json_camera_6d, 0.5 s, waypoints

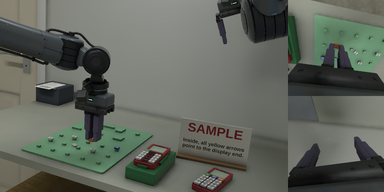R 304 -190 1048, 32 87 37, -92 19 34, 94. L -139 109 926, -8 97 24, -91 -17 38, 14. Base. Camera 406, 8 -97 -24
{"right": {"position": [0.304, -0.190, 1.048], "rotation": [-0.224, 0.450, -0.864, -0.921, 0.193, 0.339], "gripper": 0.094}, "left": {"position": [-0.139, 0.109, 0.926], "rotation": [-0.410, 0.189, -0.892, -0.909, -0.172, 0.381], "gripper": 0.014}, "base": [0.000, 0.000, 0.000]}

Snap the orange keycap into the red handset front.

{"right": {"position": [0.304, -0.190, 1.048], "rotation": [-0.224, 0.450, -0.865, -0.921, 0.192, 0.338], "gripper": 0.094}, "left": {"position": [-0.007, 0.113, 0.898], "rotation": [-0.411, 0.189, -0.892, -0.908, -0.170, 0.382], "gripper": 0.008}, "base": [0.000, 0.000, 0.000]}
